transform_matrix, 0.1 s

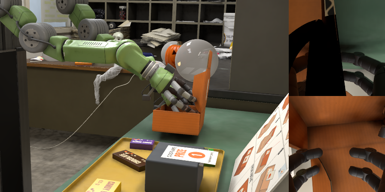R 728 -111 110, 81 15 -57, -18 98 0, 42, tips 18 -30 131, 18 28 130, -18 28 130, -18 -40 135. L 720 23 22, 75 0 -66, -1 100 0, 11, tips 19 10 129, 18 -16 126, -18 -7 128, -18 16 129. Base. Camera 934 -1199 369, -31 93 -22, 95 32 3
right matrix: -0.560 -0.182 0.808 0.728 -0.107 0.983 0.148 -0.111 -0.821 -0.004 -0.570 0.110; gripper: 0.042; thumb: 0.018 -0.030 0.131; index: 0.018 0.028 0.130; middle: -0.018 0.028 0.130; ring: -0.018 -0.040 0.135
left matrix: -0.658 -0.009 0.753 0.720 -0.008 1.000 0.005 0.023 -0.753 -0.003 -0.658 0.022; gripper: 0.011; thumb: 0.019 0.010 0.129; index: 0.018 -0.016 0.126; middle: -0.018 -0.007 0.128; ring: -0.018 0.016 0.129
base: 0.000 0.000 0.000

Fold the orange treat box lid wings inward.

right matrix: -0.561 -0.194 0.805 0.731 -0.111 0.981 0.159 -0.109 -0.820 0.000 -0.572 0.109; gripper: 0.046; thumb: 0.018 -0.032 0.130; index: 0.018 0.032 0.131; middle: -0.018 0.032 0.131; ring: -0.018 -0.028 0.129
left matrix: -0.630 -0.002 0.776 0.717 -0.001 1.000 0.002 0.024 -0.776 0.000 -0.630 0.012; gripper: 0.000; thumb: 0.019 0.005 0.126; middle: -0.018 0.000 0.124; ring: -0.018 0.003 0.124
base: 0.000 0.000 -0.001
